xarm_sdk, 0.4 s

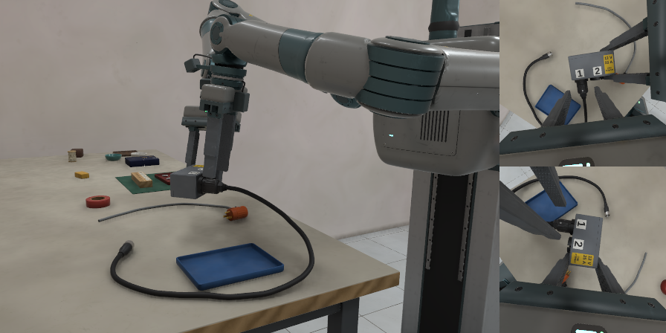R 547 -268 111, 30 21 -93, 57 -82 0, 60. L 573 -171 154, 8 -12 -99, -82 -57 0, 59. Camera 1017 527 317, -59 -78 -19, -80 60 1
right.set_servo_cartesian([546.9, -268.0, 110.9, 179.9, -21.4, 34.5])
right.set_gripper_position(396)
left.set_servo_cartesian([572.9, -171.4, 154.1, 179.9, -8.0, -55.3])
left.set_gripper_position(389)

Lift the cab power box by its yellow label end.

right.set_servo_cartesian([546.4, -268.0, 111.7, 180.4, -22.4, 34.3])
right.set_gripper_position(329)
left.set_servo_cartesian([576.6, -175.9, 113.6, 179.9, -7.9, -55.3])
left.set_gripper_position(302)
